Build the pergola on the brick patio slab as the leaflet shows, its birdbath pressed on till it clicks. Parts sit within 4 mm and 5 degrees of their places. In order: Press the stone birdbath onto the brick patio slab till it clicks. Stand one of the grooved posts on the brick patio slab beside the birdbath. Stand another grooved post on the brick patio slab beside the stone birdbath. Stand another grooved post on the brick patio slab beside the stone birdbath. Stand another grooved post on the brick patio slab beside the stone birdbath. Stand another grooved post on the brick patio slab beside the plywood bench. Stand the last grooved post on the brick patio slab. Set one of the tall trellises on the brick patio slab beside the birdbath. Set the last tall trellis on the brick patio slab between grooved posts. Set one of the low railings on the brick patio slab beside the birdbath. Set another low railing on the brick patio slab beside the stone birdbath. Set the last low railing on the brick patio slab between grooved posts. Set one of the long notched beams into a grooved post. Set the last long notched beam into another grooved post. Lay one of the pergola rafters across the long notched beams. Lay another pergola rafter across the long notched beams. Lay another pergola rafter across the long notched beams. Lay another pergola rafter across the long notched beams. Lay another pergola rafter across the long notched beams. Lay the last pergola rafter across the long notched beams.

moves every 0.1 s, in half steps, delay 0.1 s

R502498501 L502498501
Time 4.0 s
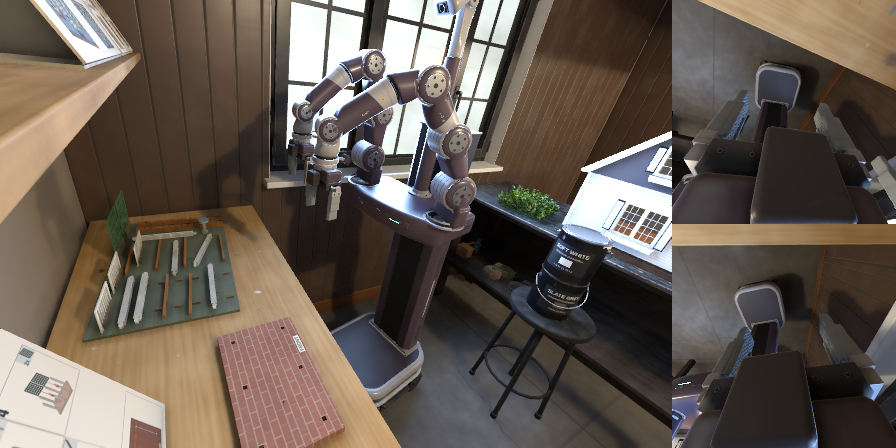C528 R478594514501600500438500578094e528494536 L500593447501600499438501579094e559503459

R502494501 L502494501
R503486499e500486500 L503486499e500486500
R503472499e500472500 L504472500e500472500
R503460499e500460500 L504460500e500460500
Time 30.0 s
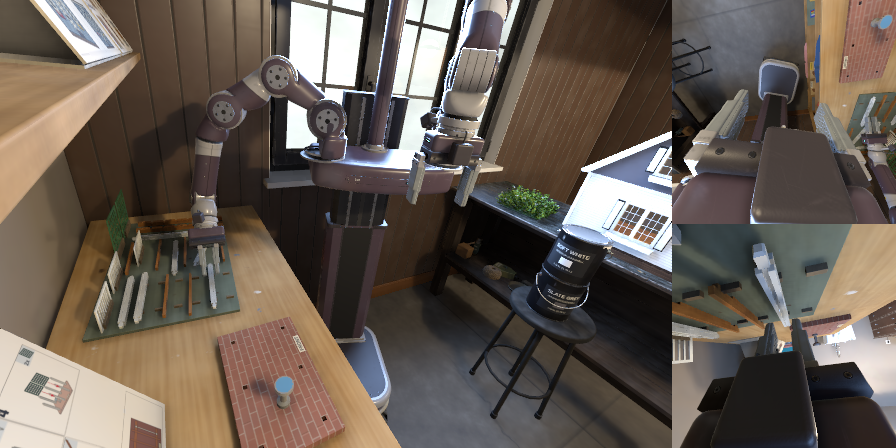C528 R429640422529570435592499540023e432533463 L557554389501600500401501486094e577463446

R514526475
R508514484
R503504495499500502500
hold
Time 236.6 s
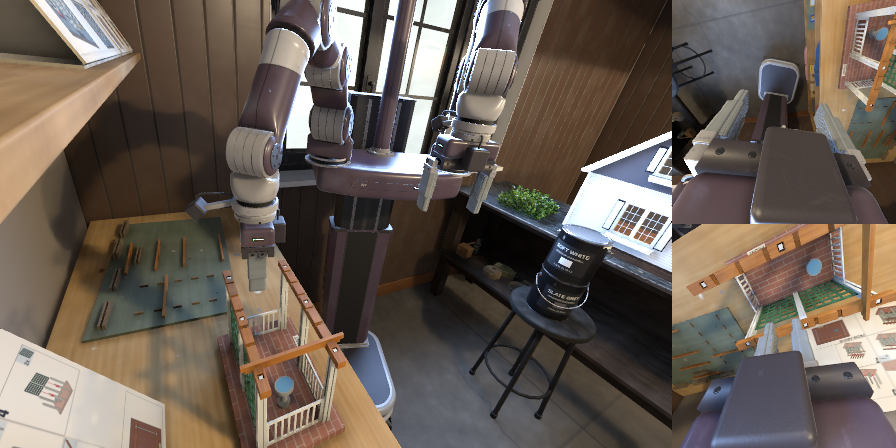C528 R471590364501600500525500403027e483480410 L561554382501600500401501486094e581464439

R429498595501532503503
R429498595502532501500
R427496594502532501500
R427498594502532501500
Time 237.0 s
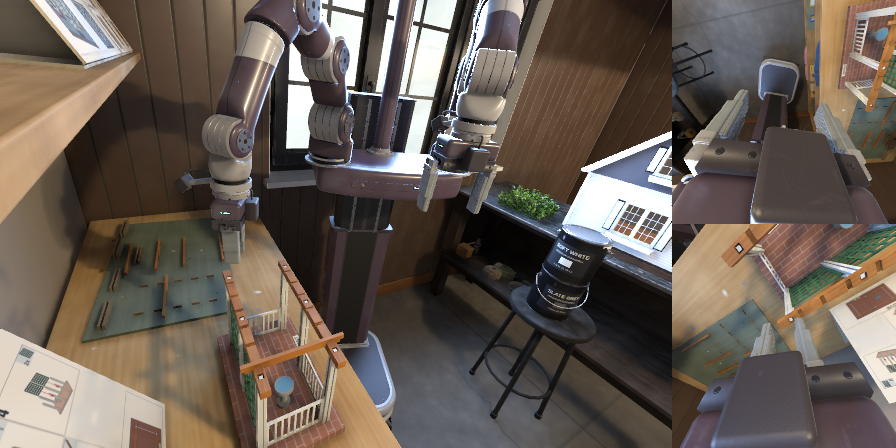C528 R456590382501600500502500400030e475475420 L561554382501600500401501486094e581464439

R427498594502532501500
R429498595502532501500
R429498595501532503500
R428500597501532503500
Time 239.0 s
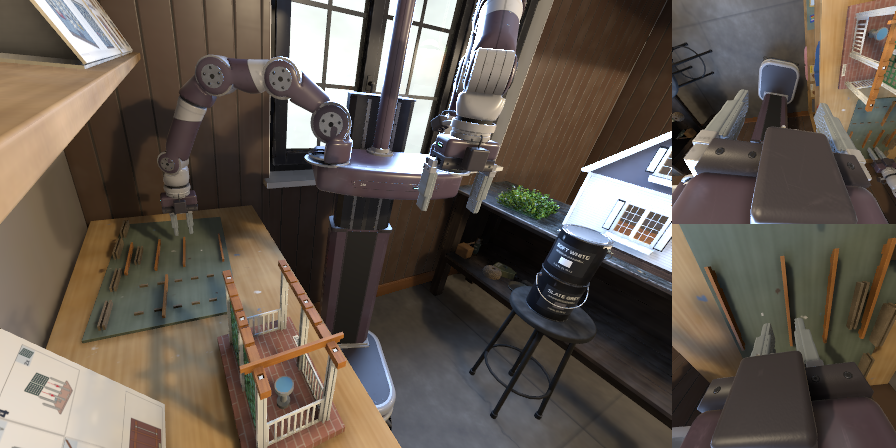C528 R393632462501600499411501455030e427514463 L561554382501600500401501486094e581464439

hold
R500498500501500503500
hold
R502502501502500501484
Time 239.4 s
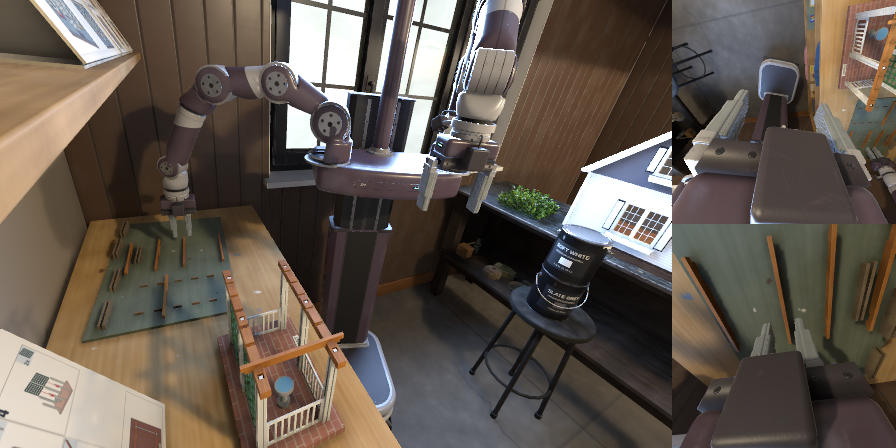C528 R390635465500600500409500459030e426517464 L561554382501600500401501486094e581464439

R501520498
R503538495
R504546495
R504546495
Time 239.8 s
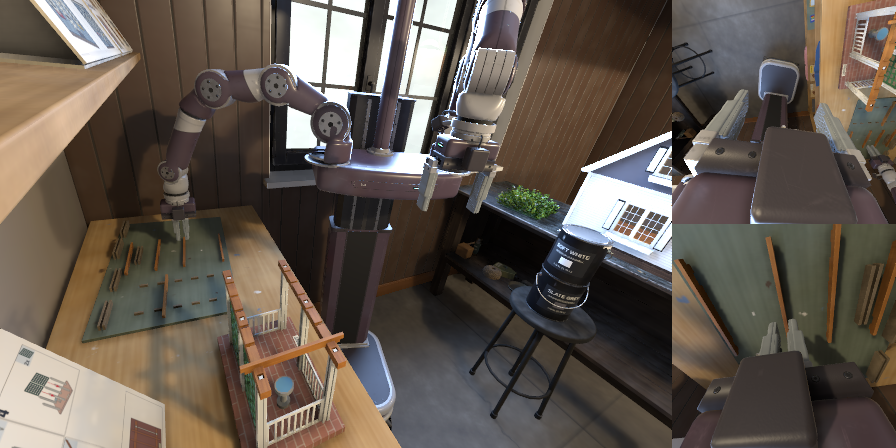C528 R391641464500600500409500459014e425524464 L561554382501600500401501486094e581464439

R504542497
R503534499
R502518501
hold
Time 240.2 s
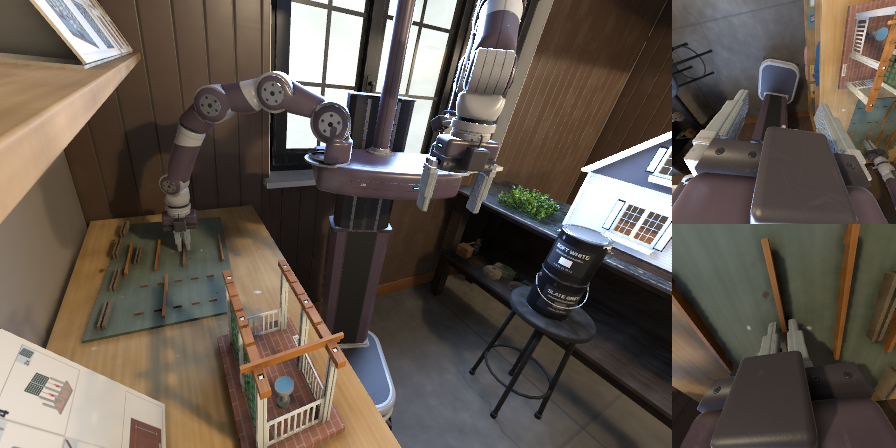C528 R391649463500600501409500459014e425530463 L561554382501600500401501486094e581464439

hold
R502498501498500499486
hold
hold
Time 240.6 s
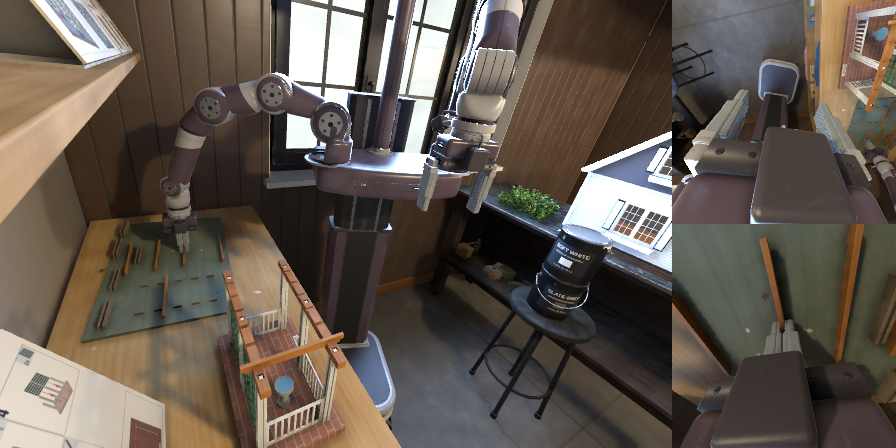C528 R391650463500600500409500459005e425531463 L561554382501600500401501486094e581464439

hold
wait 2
R503474499
R506448496
R515434483500492500500
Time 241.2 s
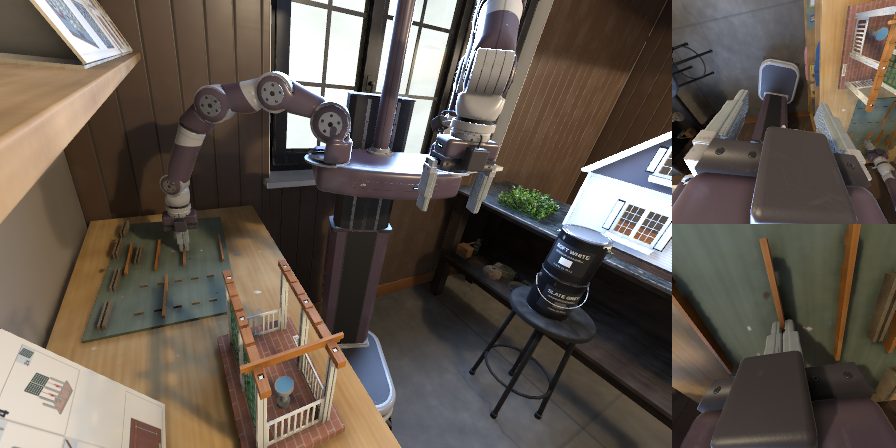C528 R391646463500600500409500459005e425529463 L561554382501600500401501486094e581464439

R529432465500484500500
R542428447500476500500
R551424438501470498500
R554422432501468498500
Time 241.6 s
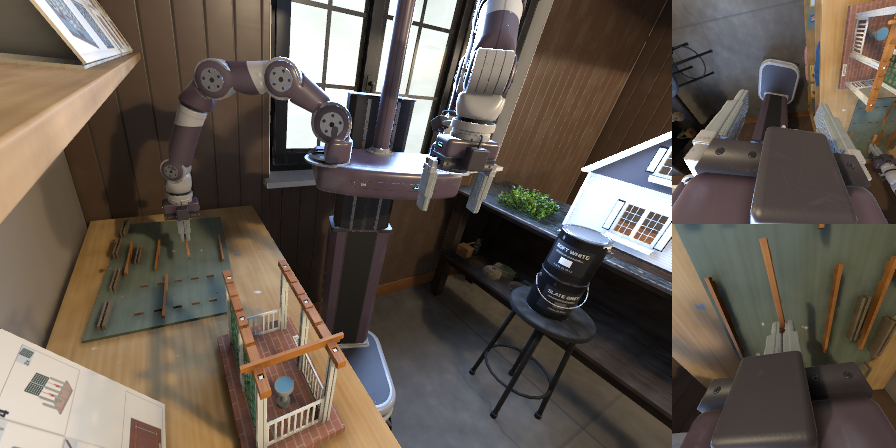C528 R399630453499600500416500446005e430510456 L561554382501600500401501486094e581464439

R556422431499468497500
R556422431499466497500
R556422431499468497500
R556422431498468499500
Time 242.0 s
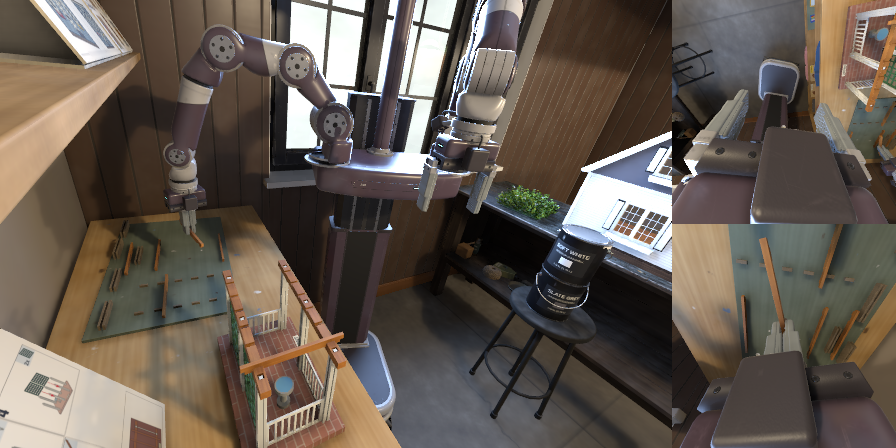C528 R410615440500600501431500428005e439494447 L561554382501600500401501486094e581464439

R557424430499468497500
R561432427499466497500
R563440421499466497500
R568456417499466497500
